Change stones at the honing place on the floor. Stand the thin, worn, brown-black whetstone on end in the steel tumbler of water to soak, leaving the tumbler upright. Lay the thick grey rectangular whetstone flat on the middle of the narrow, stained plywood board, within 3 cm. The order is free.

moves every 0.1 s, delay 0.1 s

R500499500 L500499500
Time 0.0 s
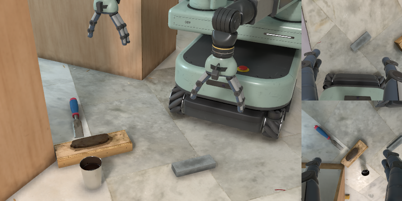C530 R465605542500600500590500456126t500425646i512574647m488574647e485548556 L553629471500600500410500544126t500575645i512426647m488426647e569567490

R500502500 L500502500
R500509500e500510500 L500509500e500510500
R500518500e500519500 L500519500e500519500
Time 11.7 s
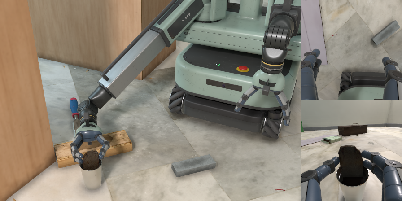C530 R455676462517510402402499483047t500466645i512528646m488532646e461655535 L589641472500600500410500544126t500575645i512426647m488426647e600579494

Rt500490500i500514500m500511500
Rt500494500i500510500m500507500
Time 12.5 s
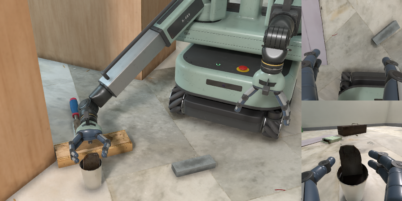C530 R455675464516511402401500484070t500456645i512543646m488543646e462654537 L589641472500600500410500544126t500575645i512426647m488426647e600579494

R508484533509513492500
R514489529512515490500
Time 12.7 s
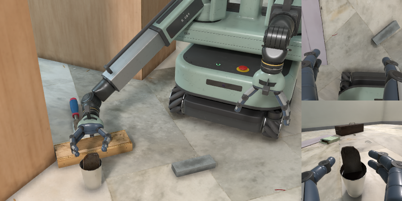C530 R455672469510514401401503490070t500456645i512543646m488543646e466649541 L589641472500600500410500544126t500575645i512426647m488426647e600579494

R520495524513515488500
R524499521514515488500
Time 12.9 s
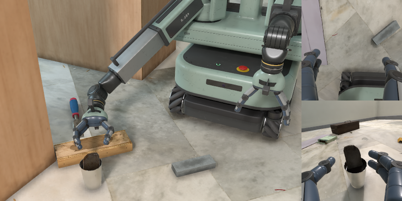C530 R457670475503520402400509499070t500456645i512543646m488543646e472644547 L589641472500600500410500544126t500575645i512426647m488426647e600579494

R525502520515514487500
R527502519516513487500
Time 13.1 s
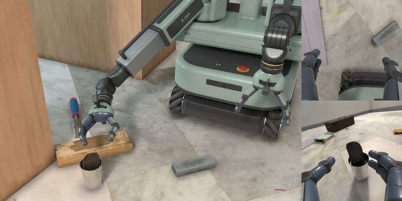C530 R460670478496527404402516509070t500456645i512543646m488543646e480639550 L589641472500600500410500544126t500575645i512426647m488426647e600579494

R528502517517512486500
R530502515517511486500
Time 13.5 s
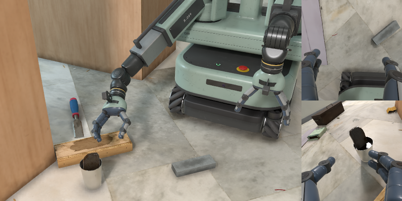C530 R470671485488547412408528527070t500456645i512543646m488543646e493629552 L589641472500600500410500544126t500575645i512426647m488426647e600579494

R535503507518510486500
R537504505519510487500
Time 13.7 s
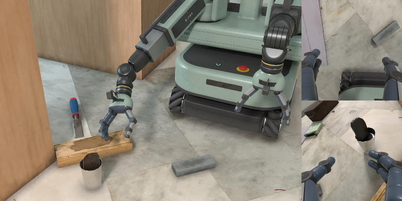C530 R476672487488556418412533535070t500456645i512543646m488543646e499625551 L589641472500600500410500544126t500575645i512426647m488426647e600579494

R539504503519511487500
R542505501519511488500
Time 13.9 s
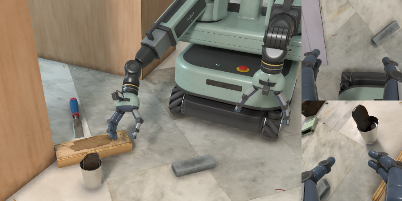C530 R482673488488566425417535544070t500456645i512543646m488543646e504621549 L589641472500600500410500544126t500575645i512426647m488426647e600579494

R545506498519511489500
R548507495519512490500
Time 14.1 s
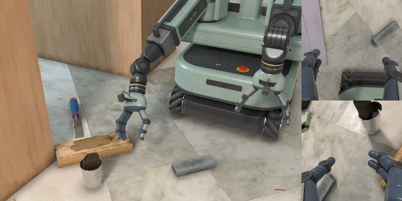C530 R489674488489574434423536553070t500456645i512543646m488543646e509617546 L589641472500600500410500544126t500575645i512426647m488426647e600579494

R551508493520513491500
R554509491520513491500
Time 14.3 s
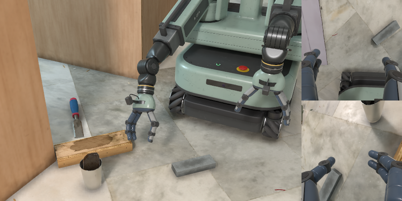C530 R497676488490582443429534562070t500456645i512543646m488543646e516615541 L589641472500600500410500544126t500575645i512426647m488426647e600579494

R555511490520513492500
R556513489519514492500
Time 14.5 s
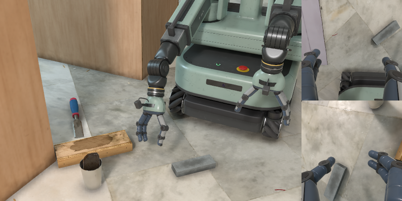C530 R506677486490588454436530571070t500456645i512543646m488543646e522613535 L589641472500600500410500544126t500575645i512426647m488426647e600579494

R555515490519514492500
R554518491519514492500
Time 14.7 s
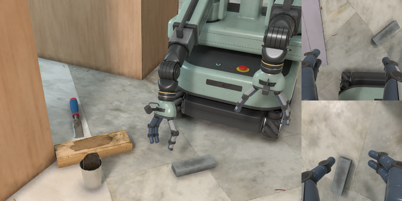C530 R516680485491593465443524578070t500456645i512543646m488543646e529613527 L589641472500600500410500544126t500575645i512426647m488426647e600579494

R551520492519514492500
R547522494518514493500
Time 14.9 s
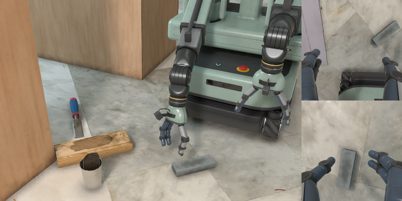C530 R525683483493597476451517585070t500456645i512543646m488543646e536614520 L589641472500600500410500544126t500575645i512426647m488426647e600579494

R538520496516513494500
R529517499513510495500
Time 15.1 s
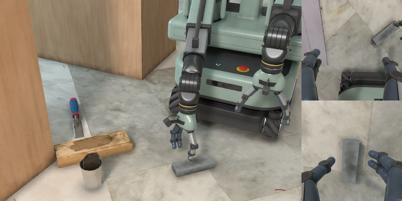C530 R534687482496599487459510591070t500456645i512543646m488543646e541616512 L589641472500600500410500544126t500575645i512426647m488426647e600579494

R518512500508506496500
R509506500504503498500
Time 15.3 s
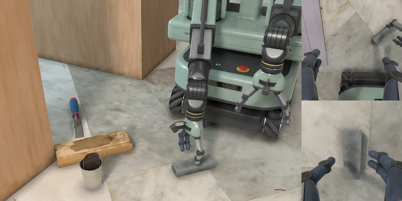C530 R539690482498600496465503594070t500456645i512543646m488543646e544619507 L589641472500600500410500544126t500575645i512426647m488426647e600579494

R503502500
hold
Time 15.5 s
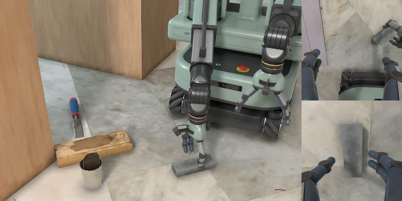C530 R541692482500600499467501595070t500456645i512543646m488543646e545620505 L589641472500600500410500544126t500575645i512426647m488426647e600579494

hold
R499511501t500503500i500498500m500498500
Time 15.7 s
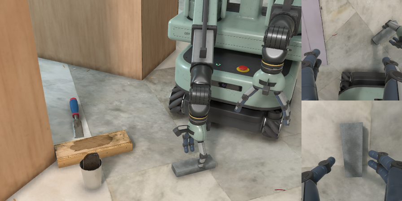C530 R542692482500600500468500595070t500456645i512543646m488543646e545620505 L589641472500600500410500544126t500575645i512426647m488426647e600579494

R499522501t500507500i500495500m500494500
R499527501t500504500i500497500m500497500
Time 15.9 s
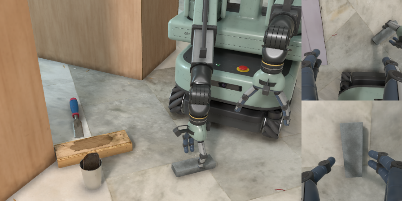C530 R542692482500600500468500595069t500456645i512543646m488543646e545621505 L589641472500600500410500544126t500575645i512426647m488426647e600579494

R499522500t500511499i500491500m500491500
R500513500t500499500i500499500m500501500
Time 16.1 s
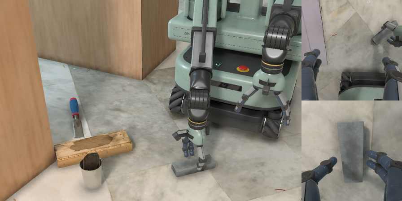C530 R541697482500600500468500595062t500460645i512540646m488539646e545625505 L589641472500600500410500544126t500575645i512426647m488426647e600579494

Ri500501500m500501500
R500501500
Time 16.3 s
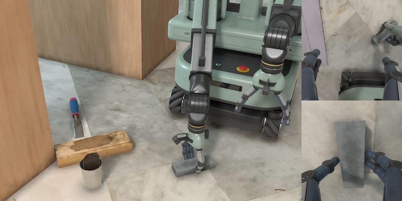C530 R541701482500600500468500595054t500465645i512536647m488536646e545628505 L589641472500600500410500544126t500575645i512426647m488426647e600579494

Rt500505500i500495500m500495500
Rt500505500i500495500m500495500
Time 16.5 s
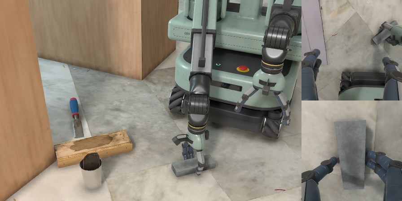C530 R541701482500600500468500595061t500460645i512538647m488539646e545628505 L589641472500600500410500544126t500575645i512426647m488426647e600579494

Rt500505500i500495500m500495500
Rt500505500i500495500m500495500
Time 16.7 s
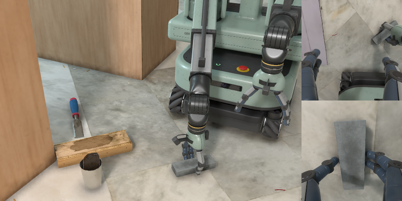C530 R541701482500600500468500595054t500464645i512535647m488535646e545628505 L589641472500600500410500544126t500575645i512426647m488426647e600579494

Rt500505500i500495500m500495500
Rt500505500i500495500m500495500
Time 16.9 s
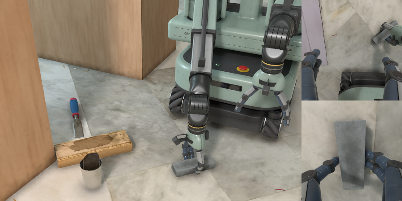C530 R541701483500600500468500595050t500466645i512533647m488533646e545628505 L589641472500600500410500544126t500575645i512426647m488426647e600579494

Ri500497499m500497499
Rt500513497i500490498m500490498
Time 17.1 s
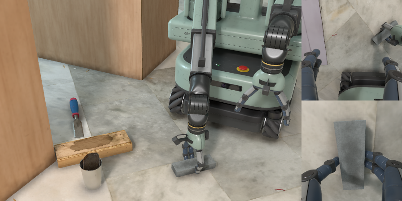C530 R541701483500600500468500595047t500468646i512532647m488532647e545628505 L589641472500600500410500544126t500575645i512426647m488426647e600579494

Rt500521493i500483496m500484496
Rt500524492i500481495m500481495
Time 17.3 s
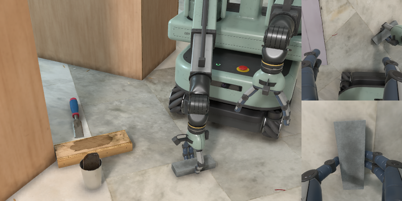C530 R541701483500600500468500595046t500469646i512532647m488532646e545628505 L589641472500600500410500544126t500575645i512426647m488426647e600579494

Rt500524492i500480495m500480495
hold
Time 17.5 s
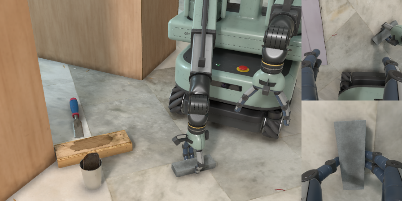C530 R541701482500600500468500595044t500470645i512531646m488531646e545628505 L589641472500600500410500544126t500575645i512426647m488426647e600579494

hold
R496489501
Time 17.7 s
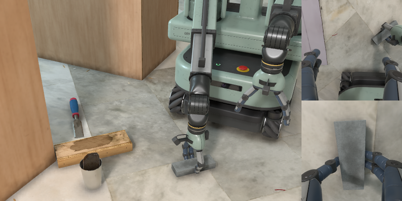C530 R541701483500600500468500595044t500470645i512531646m488531646e545628505 L589641472500600500410500544126t500575645i512426647m488426647e600579494

R490478502
R479465505
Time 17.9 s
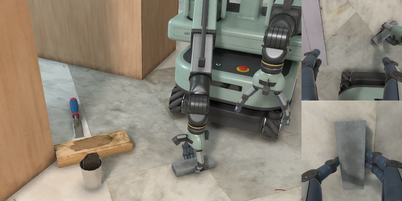C530 R541701483500600500468500595044t500470645i512531646m488531646e545628505 L589641472500600500410500544126t500575645i512426647m488426647e600579494

R469458508
R456462511
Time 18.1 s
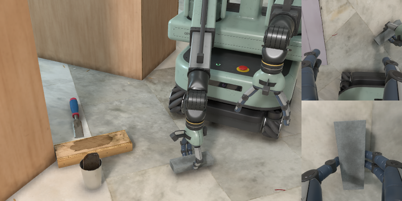C530 R538696483500600500468500595044t500470645i512531646m488531646e542624506 L589641472500600500410500544126t500575645i512426647m488426647e600579494

R446471513500499500500
R438482515
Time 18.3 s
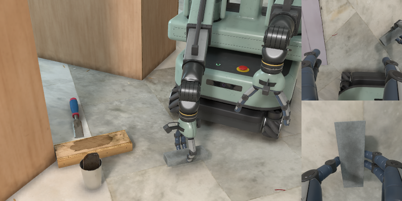C530 R532689485500600499468501595044t500470645i512531646m488531646e537618508 L589641472500600500410500544126t500575645i512426647m488426647e600579494

R434489516
R432493516
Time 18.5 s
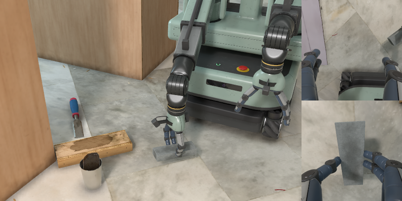C530 R522685487500600499467501594044t500470645i512531646m488531646e529615510 L589641472500600500410500544126t500575645i512426647m488426647e600579494

R432494516500499500500
R432493517
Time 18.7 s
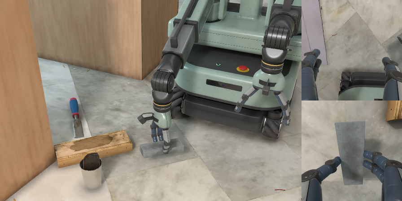C530 R510684490500600499467501594044t500470645i512531646m488531646e519614512 L589641472500600500410500544126t500575645i512426647m488426647e600579494

R433493517
R432493517501499501500
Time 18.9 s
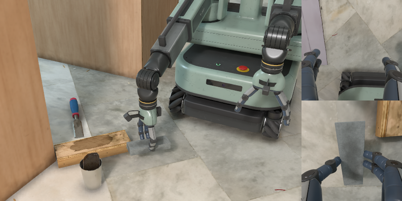C530 R498683493501600499466501594044t500470645i512531646m488531646e509614514 L589641472500600500410500544126t500575645i512426647m488426647e600579494

R432494517
R432495517
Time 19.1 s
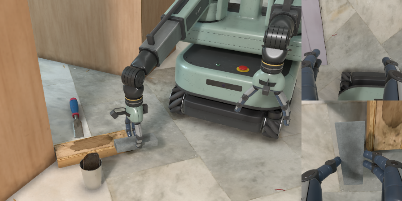C530 R487683496501600499466501594044t500470645i512531646m488531646e499613516 L589641472500600500410500544126t500575645i512426647m488426647e600579494

R433497517
R435502516
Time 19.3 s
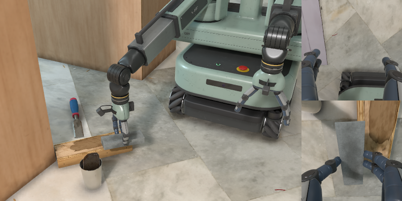C530 R475682499501600500465500594044t500470645i512531646m488531646e489613518 L589641472500600500410500544126t500575645i512426647m488426647e600579494

R439506515499499501500
R451508512
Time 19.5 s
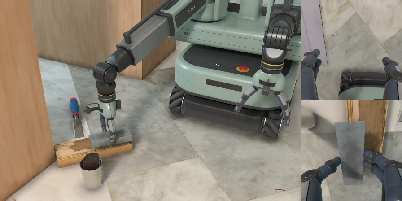C530 R464682502501600500465500594044t500470645i512531646m488531646e480613520 L589641472500600500410500544126t500575645i512426647m488426647e600579494

R464508509
R480505505
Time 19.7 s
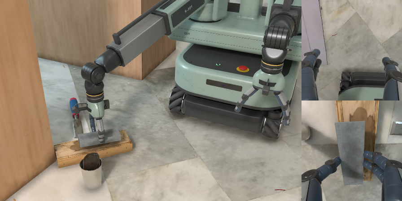C530 R454684504500600499465501594044t500470645i512531646m488531646e471615521 L589641472500600500410500544126t500575645i512426647m488426647e600579494

hold
R497499501
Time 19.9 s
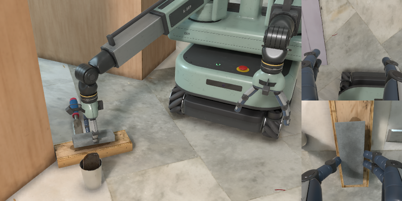C530 R450686505500600499465501593044t500470645i512531646m488531646e467616522 L589641472500600500410500544126t500575645i512426647m488426647e600579494

hold
hold
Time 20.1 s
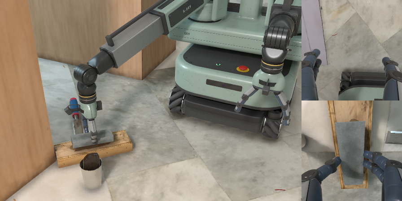C530 R449686506500600499464501593044t500470645i512531646m488531646e467617522 L589641472500600500410500544126t500575645i512426647m488426647e600579494

hold
R501501500503500498500
R501505500504500497500
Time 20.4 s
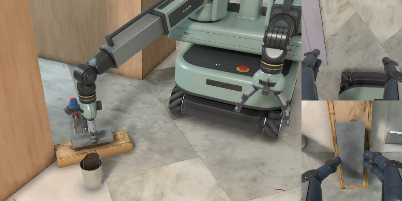C530 R449686506500600499465501593044t500470645i512531646m488531646e467617522 L589641472500600500410500544126t500575645i512426647m488426647e600579494

R501509499504500497500
R500511499502500498500t500518495i500485497m500485497
